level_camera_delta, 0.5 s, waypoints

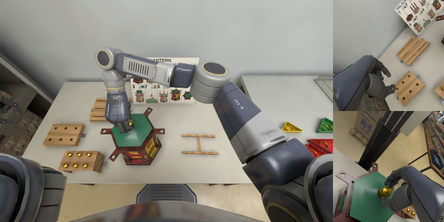R -147 460 239, 0 100 0, 5 0 -100, 29, tips 15 25 124, 24 69 125, 6 69 125, -10 41 66, -22 39 60. L -558 415 242, -1 100 0, -26 0 -96, 11, tips 15 -28 125, 15 -66 126, 6 -43 74, -10 -40 66, -21 -39 60. Base. Head 0 57. Camera 749, 0 84 54, 100 0 0

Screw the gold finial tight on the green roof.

R501500501501504500492t500501500i500495500m500494500r500500499l500500500 L500500500500500500499t500500500i500500500m500500500r500500500l500500500 B500500500 E501499
